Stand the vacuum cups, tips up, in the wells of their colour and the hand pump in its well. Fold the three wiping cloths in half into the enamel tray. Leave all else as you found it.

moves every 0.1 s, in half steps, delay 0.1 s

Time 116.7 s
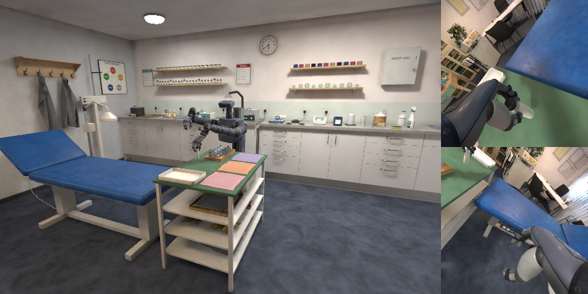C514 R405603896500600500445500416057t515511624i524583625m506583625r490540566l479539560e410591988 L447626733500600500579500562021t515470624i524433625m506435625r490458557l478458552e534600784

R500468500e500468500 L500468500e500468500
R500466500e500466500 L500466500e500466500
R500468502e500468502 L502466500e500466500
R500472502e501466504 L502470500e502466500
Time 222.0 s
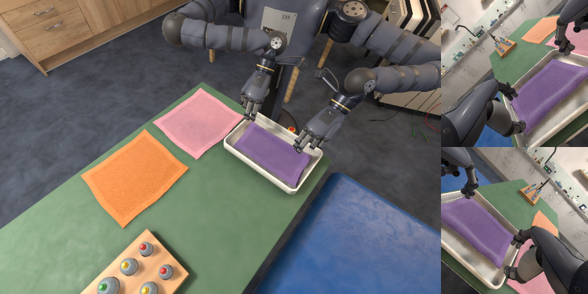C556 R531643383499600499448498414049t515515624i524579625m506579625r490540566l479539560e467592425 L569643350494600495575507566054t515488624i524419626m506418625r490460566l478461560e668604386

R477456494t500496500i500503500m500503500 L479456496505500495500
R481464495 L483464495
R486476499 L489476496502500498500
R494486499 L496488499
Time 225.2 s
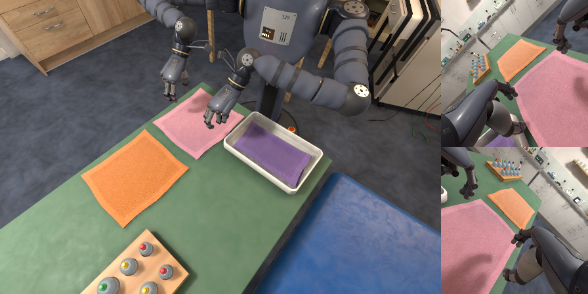C556 R462648410499600499448499414057t514511624i524582625m506582625r490540566l479539560e427597497 L500648377498600499575502566057t515489624i524417626m506418625r490460566l478461560e594612364

R502522500 L500522500
R500514500 L502512500e502498500
hold
hold
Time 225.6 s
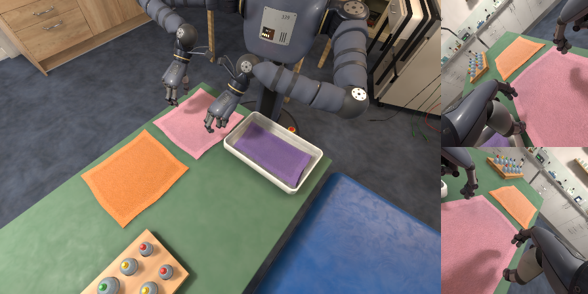C556 R462653410499600499448498414057t514511624i524582625m506582625r490540566l479539560e427598497 L500653377498600499575502566057t515489624i524417626m506418625r490460566l478461560e595614364

hold
R502506500 L500508500500502500500
R502516502500502500500 L500516498
R502524502 L500524498500502500500
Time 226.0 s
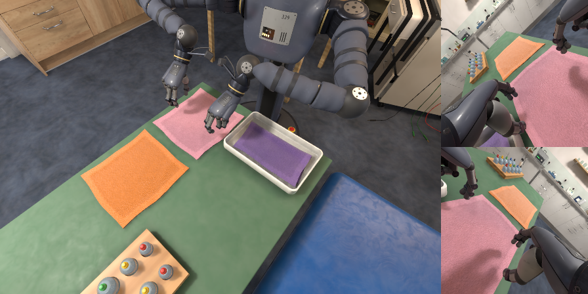C556 R462654410499600499448498415057t514511624i524582625m506582625r490540566l479539560e427599497 L500654377498600499576502565057t515489624i524417626m506418625r490460566l478461560e595614364

R504528501500502500500 L498528500
R504530501500502500500 L498530498500502500500
R502528502500502500500 L500528498
R502520500 L502522500500502500500
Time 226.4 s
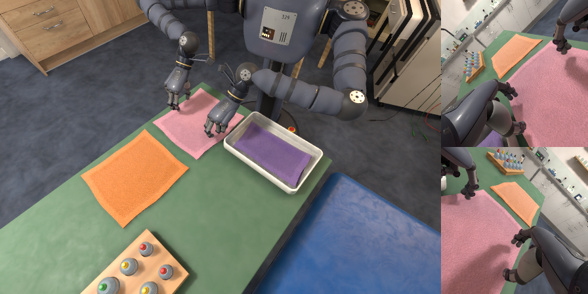C556 R463660410499600499447498416057t514511624i524582625m506582625r490540566l479539560e427601496 L499660377498600499577502564057t515489624i524417626m506418625r490460566l478461560e595617365

R502514500 L500514500
R502512500 L500512500
R500512500 L500512500
R500510500 L500510500
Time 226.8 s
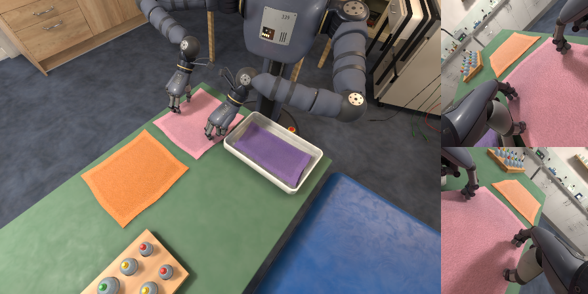C556 R463664410499600499446499416057t514511624i524582625m506582625r490540566l479539560e427603495 L500664377498600499577502564057t515489624i524417626m506418625r490460566l478461560e596619365

R500508500 L500508500
R500506502t501500500 L500506500
Rm500501500 Lt501500500
Rt501502500m500499500 Lt501499500
Rt501507500i500497500m500497499r500500499l500500499 Lt501494500i500502500m500503500r500500499
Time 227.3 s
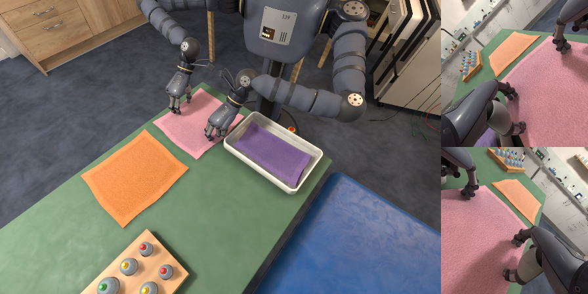C556 R463665410499600499446498416057t514511624i524582625m506583625r490540566l479539560e427603495 L500665377498600499577502564057t515489624i524417626m506418625r490460566l478461560e596620366

Rt501513499i499494500m500494499r500500497l500500497 Lt501488499i500505499m500506499r500500497l501500497
Rt501516499i499492500m500492499 Lt501484498i500507499m500507498
Rt501516498i499493499m500493499r500500497l501500497 Lt501485498i499508499m500507499r500500497
Ri500494500m500494500r500500497l501501497 Li500506500m500506500r500500497l501500498
Rt501506500i500495500l500500498 Lt500495500l500500498
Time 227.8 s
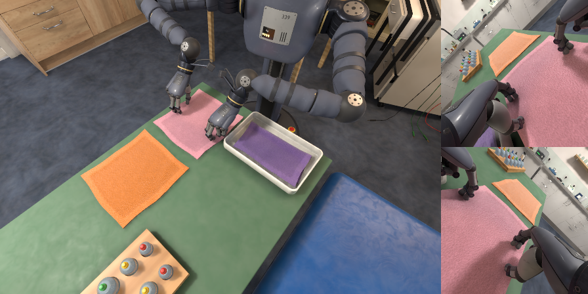C556 R463665410499600499446498416039t515522623i523576625m506576624r490540563l479539557e427603495 L500665377498600499577502564039t515477623i523423625m506424624r490460563l479461557e596620366

Rt500501500i500498500m500499500r499500500l501500500 L500502500t500500501i500502500m500501500r500500499l500500499
R500504500t500495501i500501500m500502500r500500502l500500503 Lt500506501i500499500m500498500r500500502l500500502
Rt500492501i501503500m500503501r500499503l500500504 Lt499509501i500497500m500496501l500501503
Rt500491501m500503501r500499503 Lt499510501r500500502
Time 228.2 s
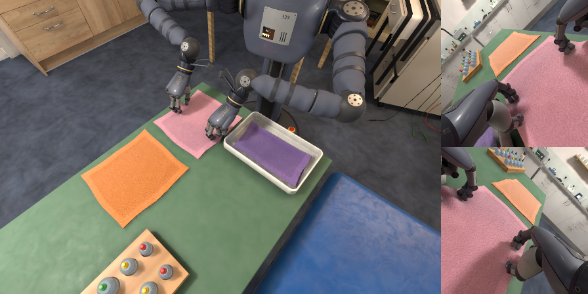C556 R463665410499600498446498416034t515525623i523574625m506574624r490540562l479539556e427603495 L499665377498600499577502564033t516474623i524426625m506427624r490460562l479461556e596621366

Rt500490501m500503501r500500502 Lt499510501m500497501r500500502l500500502
Rt500490501i500503500m500503501r500500502l500500501 Lt500509501i500498501m500497501r500500502
Rt500490501m500504501r500501501 Lt500509501
Rt500492501i500501500m500502501r500501501 Lt500503500m500499500l500500501
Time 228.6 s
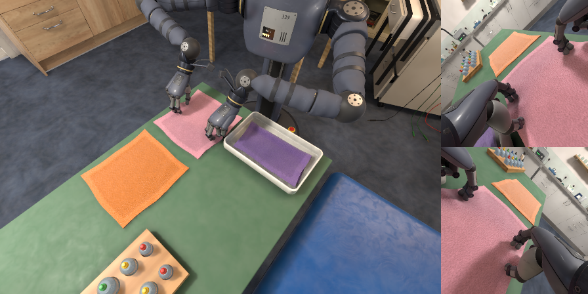C556 R463665410499600498446498416042t515520624i524577625m506576625r490540565l479539559e427603495 L499665377498600499577502564043t515481624i524423626m506424625r490460565l479461559e596620366

Rm500501501 Lt500503500i500502500m500501500
Rt500502500i500499500m500499500
Rt501509499i500496500m500496499r500500498l500500498
Rt501515498i499493499m500493498r500500497l501500497 Li500502500m500501500
Lt500502501i500503499
Rt501512498i500494499m500494499r500500497l501501497 Lt500499501i500504500m500503500
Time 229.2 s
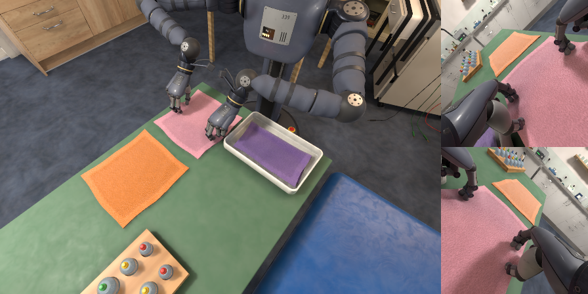C556 R463665410499600499446498416032t515525623i523572625m506572624r490540564l479539557e427603495 L499665377498600499577502564043t515482624i524424626m506424625r490460566l478461560e596620366

Rt500506499r500500497 Lt500496499i500504499m500503499l501500499
R498504500500502500500t500501500i500498500l500500498 Lt501489498i500506499m500506498r500499498l501499498
Rt500499501m500499501r500500497l500500498 Lt501485497i499508499m500508498r500500497l501500497
Rt500498501i500500501r499501498 Lr500500497l501500497
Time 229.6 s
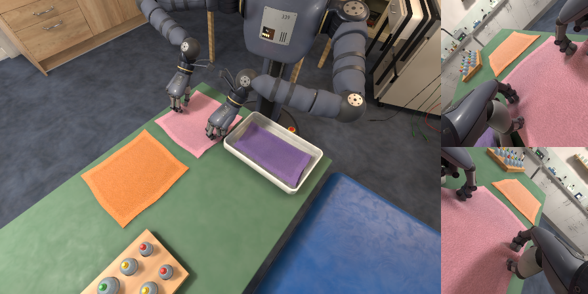C556 R463665410499600498446498416023t516531623i523569624m506568624r491540560l479540554e427603495 L500665377498600499577502564033t515477624i524429625m506429624r490460564l479461558e596620366

Rl500501499 Lt501490498i499506499m500505499r500500497
Rt500497501m500501501r500500501l500500501 Li500504499m500503500r500500497l500500498
R500504502t500494501i500502501m500503501r500500504l500499504 Lt500500501i500502500m500501501r500500497l500500498
Rt499493501i500503500l500499503 Lt499503501r500500497l500500498
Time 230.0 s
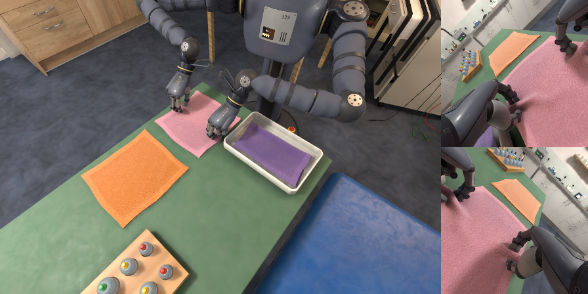C556 R463665410499600498446498416023t516530623i523568625m506568625r490541560l479540554e427603495 L500665377498600499577502564016t516466622i523434624m507434623r490460561l479461555e596621366

Rt499492501m500504500r500500502 Lt499504502r500499498l500499498
Rt499492501r500500502l500500502 Lr499498500l500499499
Rt500491501i501502501m500504501r500500502 Lt499504501l500499501
Rt500491501i501502501r500500502 Lm500500501r500500502l500500502
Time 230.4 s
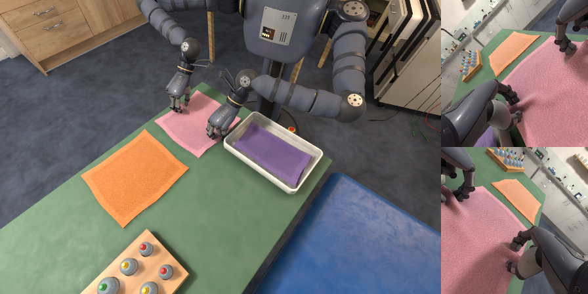C556 R463665410499600498446498416028t515527624i523570625m506570625r490540563l478539557e427603495 L499665377498600499577502564018t516468623i523435625m507435624r490459559l479460553e596621366

Rt500495501i500499500m500500501r500500502l501500502
Rt500503500m500498500l501500501 Lt500504501i501500501m500499501r500500502l500500502
Rt500510499i499496499m500496499r500500498l501500498 Lt500505501i501498500m500497500r500500504l501501503
Rt501514497i499494499m500494498 Lt500506501i501496500m500496500r500501505l501501504
Ri499494499m500494498r500500497 Lt499506501i500496500m500496501r500501503
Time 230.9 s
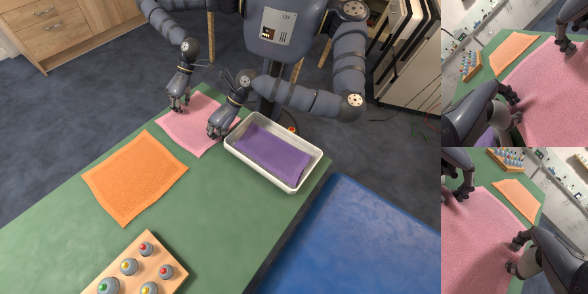C556 R463665410499600498446498416029t515526624i524570625m506570625r490540565l479539559e427603495 L499665377498600499577502564020t516470623i524435625m507435625r490459562l478460556e596621366

Rt501507498r500500497l500500498 Lt499506501i500496501m500497501r500500502l500500502
Rt500500501i500498500m500499501l500500498 Lt499507501m500497501
Rt499497501m500500501r500500498 Lt500504501m500498501
Rt499496501i500499500m500501501r499500500l501500500 Lt500496500i500502500m500502500l500500499
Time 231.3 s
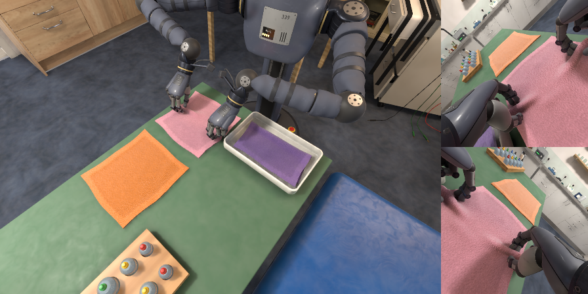C556 R463665410499600498446498416014t516537622i523566625m506565624r490540561l479540555e427603495 L500665377498600499577502564027t515473624i524431625m507432625r490460566l479461560e596620366

Rt499493502i500500501r500500502l500500502 Lt501490498i500505499m500505499r500500497l500500497
Rt499491502i501501500m500502501r500500504l500500503 Lt501486497i499507499m499507498l501500497
Rt499495502r500500505l500500504 Li499506498r500500497
Rt500494501i501499500m500500501r500500502l500500502 Lt501491498i499505499m500505499r500500497l501499498
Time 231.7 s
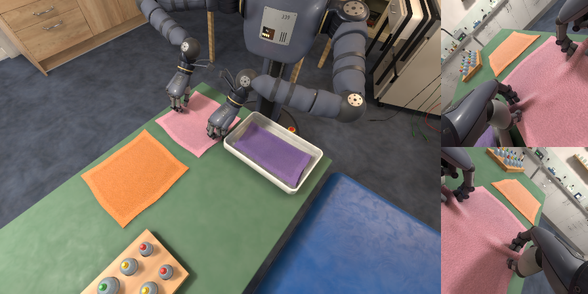C556 R463665410499600498446498416018t515532623i523566625m506565625r490540564l479539557e427603495 L500665377498600499577502564013t516463622i523435625m506436624r490460563l479461557e596621366

Rt499497501i500497501m500498501r500500502l500500502 Li500504499m500504499l501500498
Rt500501500i500499500m500499500r500501500 Li500504499r500500497l500500498
Rt500508498i499496498m500496498r500501498l501500498 Lt500495498i500505499m500504499r500500497l500500498
Rt501513497i499494498m499494498r500500497 Ll500500498
Rr500500497 Lr500499497l500499498
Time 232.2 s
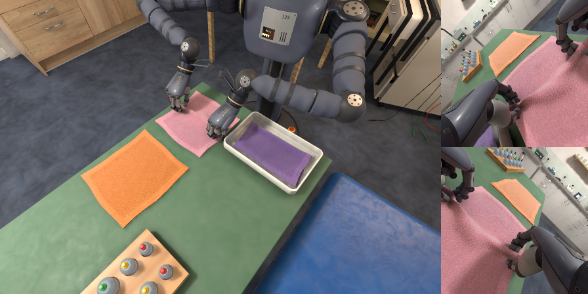C556 R463665410499600498446498416017t515533624i524565625m507564625r490541565l479539559e427603495 L499665377498600499577502564008t516461622i523437624m506439624r490460560l479461554e596621366

Rr500500497l501500497 Lt500495499i499506499
Rt500506498i500496499m500496499r500500497 Lm500504499l500499499
Rt500506498i500495499r500500497l500500498 Lr499499499l500499499
Rt500507498m500495499r500500497l500500498 Lt500494498i499506498m499505498
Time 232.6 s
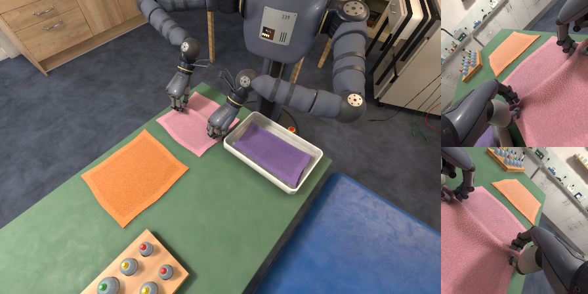C556 R463665410499600498446498416006t516541622i523562624m506561624r490541561l479539555e427603495 L499665377498600499577502564007t516460622i523437625m506439624r491459557l479459552e596621366

Rl500500498 Lt500493498i499507498r499499499l500499499
Ri499495499r500501497l500501498 Lr500499499
Rt500508497m500495498l500501498
Rm500494498
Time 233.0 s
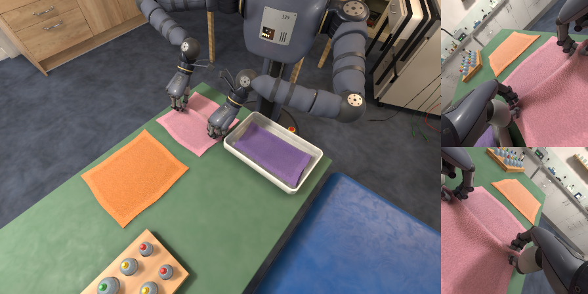C556 R463665410499600498446498416005t516541623i524561625m506560625r491541558l479540553e427603495 L499665377498600499577502564005t515458622i523438625m506440624r490458556l478458551e596621366

Rr499501499l500501499 Lr500499500
R500496502i499495498 L502494500
R500490502r499501499l500501499 L502488500
R500486502r500501499e498488502 L500482500
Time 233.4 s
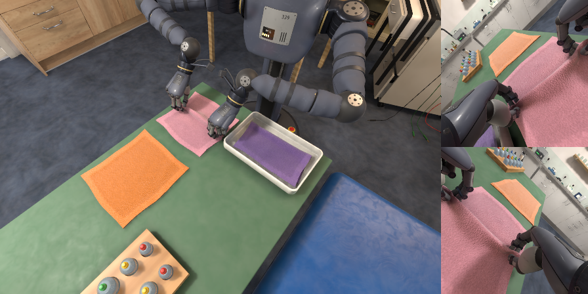C556 R463664410499600498446498416004t516541622i523560624m506559624r490542556l478541551e427603495 L500664377498600499577502564004t515458622i523439625m506440624r490457556l478458551e596620365

R500482502 L500480500m500505498
R500480500 L500480500
R500480500 L500482500
R500480500 L500480500
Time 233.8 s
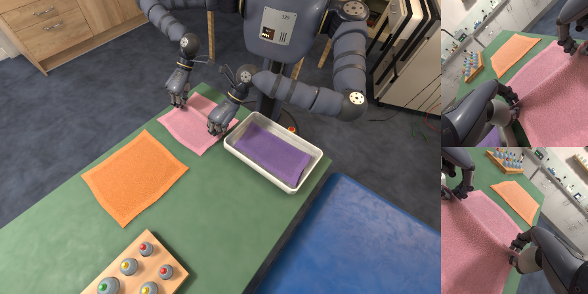C556 R463660410499600499446498416003t516541622i523560624m506558624r490543556l478542551e427601495 L500660377498600499577502564004t515458622i523439625m506440624r490457556l478458551e596619365

R500478500 L500478500
R500470500 L500472500e495480497
R500464500 L500464502e497472494
R500462500500498500500 L502462502e495478497
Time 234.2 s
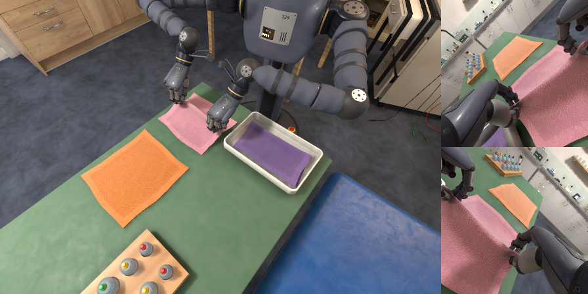C556 R463655410499600499446498416003t516541622i523560624m506558624r490543556l478542551e427599496 L500655377498600499577502564004t515458622i523439625m506440624r490457556l478458551e595616364

R500462500 L502462502e499480496
R500462502 L502462502
R500462502 L500462500
R500462500 L500462500
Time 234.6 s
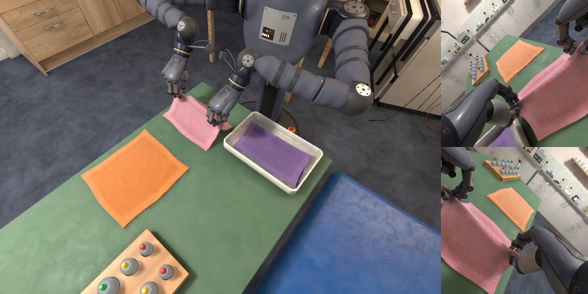C556 R463646410499600498446498416003t516541622i523560624m506558624r490543556l478542551e427597496 L500646377498600499577502564004t515458622i523439625m506440624r490457556l478458551e595611364

R500464500 L502462500
R500462500 L502462502
R500462500 L502460502
R500462500 L500462502500498500500
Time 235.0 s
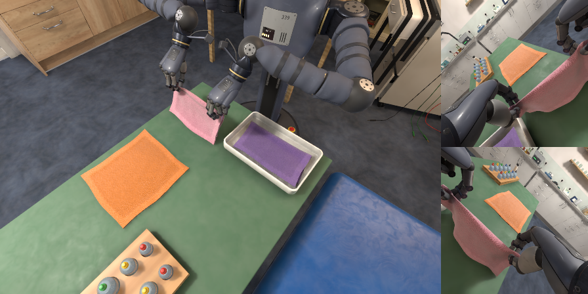C556 R463638410499600498446498416003t516541622i523560624m506558624r490543556l478542551e427594497 L500638377498600499577502564004t515458622i523439625m506440624r490457556l478458551e594606363

R502462502e502482498 L502462500
R506462499e501476496 L506464499
R510466498e501482492 L512466500
R524470498 L526470497
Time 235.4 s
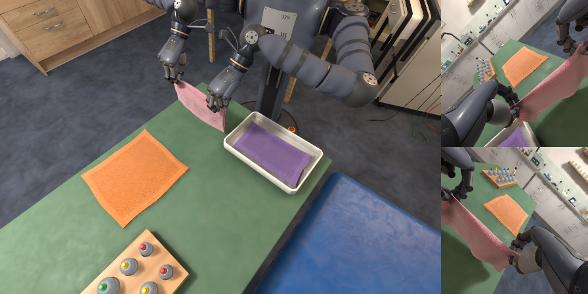C556 R464629410499600498446498416003t516541622i523560624m506558624r490543556l478542551e428590496 L501629377498600499577502564004t515458622i523439625m506440624r490457556l478458551e593602363

R538476497 L538476497
R548484493498498502500 L550484495498500500500
R555494492 L555494492
R558498493498500500500 L557500491498500502500
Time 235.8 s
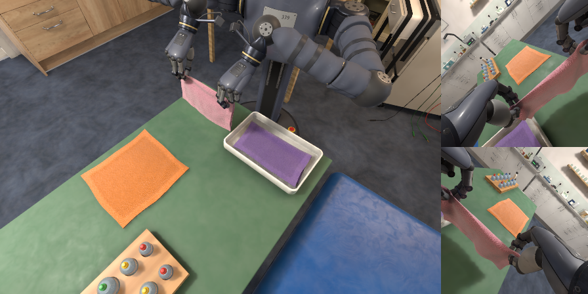C556 R472625409498600498447497415003t516541622i523560624m506558624r490543556l478542551e428587489 L510625376498600498576503564004t515458622i523439625m506440624r490457556l478458551e600600362

R558500493 L557500491e561498499
R558498493 L558498493
R558498493498500500500 L560498493
R558498493 L560500493500498500500
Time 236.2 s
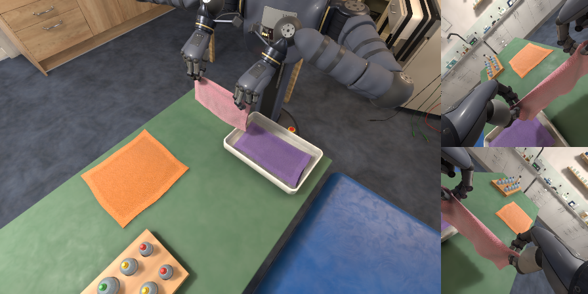C556 R485625407498600497447496415003t516541622i523560624m506558624r490543556l478542551e431583476 L523625375497600497576504564004t515458622i523439625m506440624r490457556l478458551e613600361

R558498493498498502500e529476438 L558498493498498502500
R558498493 L558498493
R558498493 L558498493
R557500491498500500500 L557498491498500500500
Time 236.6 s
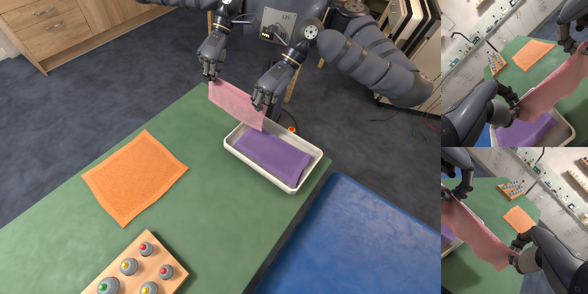C556 R498624406497600495448495415003t516541622i523560624m506558624r490543556l478542551e437579462 L536624373495600496576506565004t515458622i523439625m506440624r490457556l478458551e628601363

R557500491e543468445 L558500493
R558498493e549452454 L558498493
R558496495498500500500e552460454 L558498493500500502500
R558498493e556456459 L558498493498500502500
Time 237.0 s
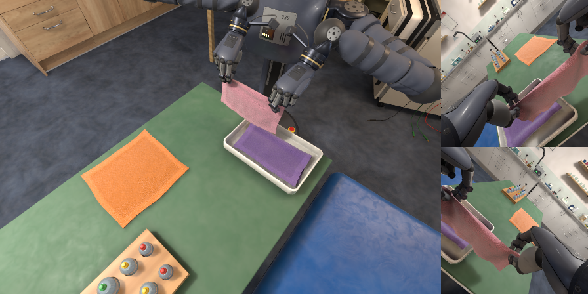C556 R511624404497600494447493415003t516541622i523560624m506558624r490543556l478542551e446572449 L548624371495600495576507565004t515458622i523439625m506440624r490457556l478458551e642602368

R555498492e558456463 L558498493
R556498494498500502500 L557498491
R556498494 L558498493
R558498493498498500500e557482467 L558498493498500502500
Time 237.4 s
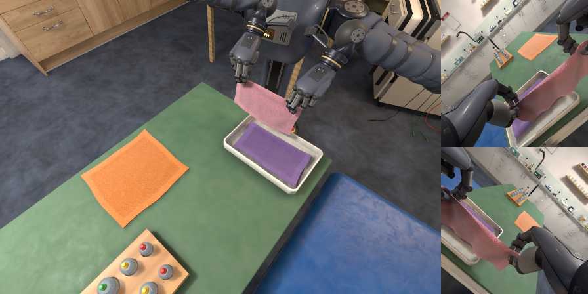C556 R524624402495600493447492415003t516541622i523560624m506558624r490543556l478542551e459564440 L561624370494600495576508565004t515458622i523439625m506440624r490457556l478458551e658601377

R558498493e563464478 L558498493
R558498495e563466480 L558498493
R556498494498500500500 L558500493500498500500
R551504493 L553504492498498502500
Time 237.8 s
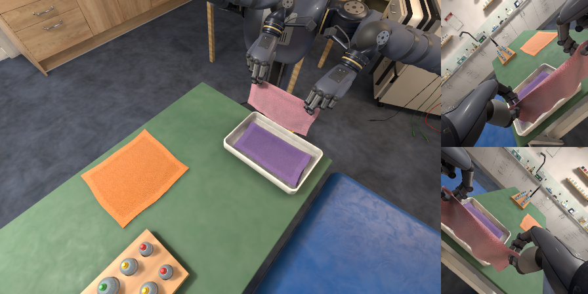C556 R537623400495600492448491415003t516541622i523560624m506558624r490543556l478542551e473558433 L574624368493600494575509565004t515458622i523439625m506440624r490457556l478458551e672599390

R548508493498500500500 L547506491
R535512493 L535512493
R521516494 L523518494
R511522496 L513522495
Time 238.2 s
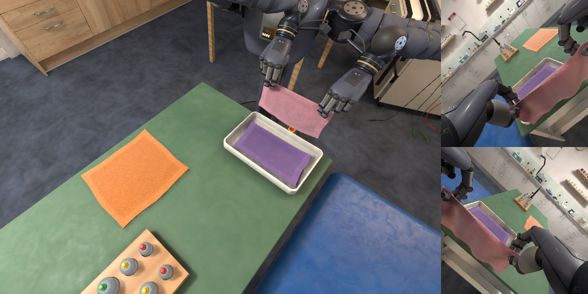C556 R546625399495599491448490415003t516541622i523560624m506558624r490543556l478542551e484558428 L584626366492599493575511565004t515458622i523439625m506440624r490457556l478458551e682596404

R508526497e513524483 L509524494
R507524495e507524484 L507524495
R507524495e508518488 L507526495
R505524495 L505524495
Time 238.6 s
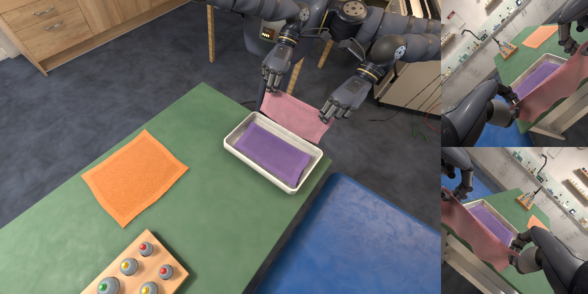C556 R548631397495599491448490415003t516541622i523560624m506558624r490543556l478542551e486562425 L585631365492599493575510565004t515458622i523439625m506440624r490457556l478458551e684595408

R504520497 L504520497
R502510500
L500502500
hold
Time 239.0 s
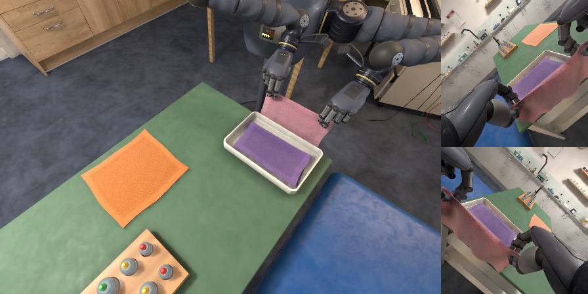C556 R549634397495599491448490415003t516541622i523560624m506558624r490543556l478542551e488564423 L586635364492599493575511565004t515458622i523439625m506440624r490457556l478458551e685595409

R498500500
hold
hold
hold
hold
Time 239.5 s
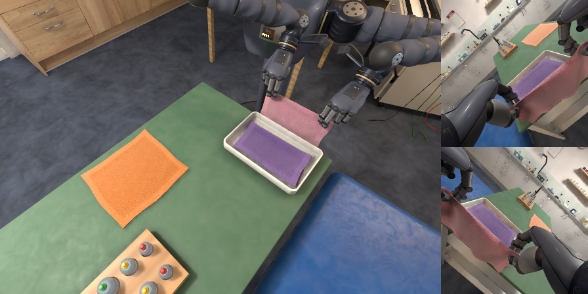C556 R549634397495599491448490415003t516541622i523560624m506558624r490543556l478542551e488564423 L586635364492599493575511565004t515458622i523439625m506440624r490457556l478458551e685595409

hold
hold
hold
hold
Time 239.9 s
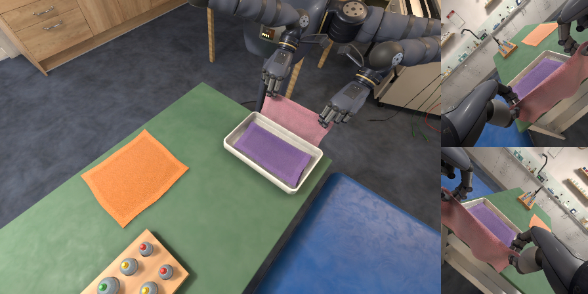C556 R549634397495599491448490415003t516541622i523560624m506558624r490543556l478542551e488564423 L586635365492599493575511565004t515458622i523439625m506440624r490457556l478458551e685595409

hold
hold
hold
hold
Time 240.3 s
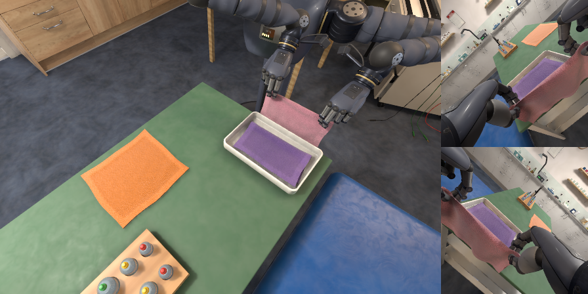C556 R549634397495599491448490415003t516541622i523560624m506558624r490543556l478542551e488564423 L586635365492599493575511565004t515458622i523439625m506440624r490457556l478458551e685595409

R493500493e489510498 L494500491
R487502484e479522496 L487500484
R480502477502500500500e471530497 L480502477502500498500
R477502474 L477502474
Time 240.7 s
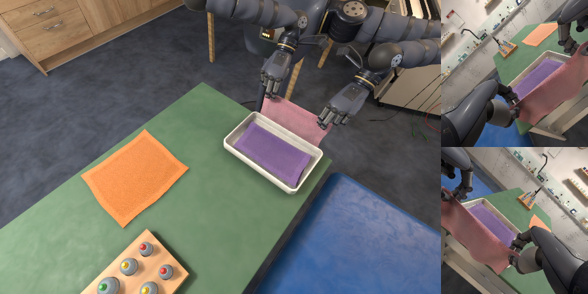C556 R547635395495599491448490415003t516541622i523560624m506558624r490543556l478542551e486567423 L584635362492599493575510565004t515458622i523439625m506440624r490457556l478458551e684595407

R477502474502500498500 L477502474502500498500
R477502476502500498500 L479502473
R477504476502500500500 L477502474
R477506474502500500500 L477504474502500498500
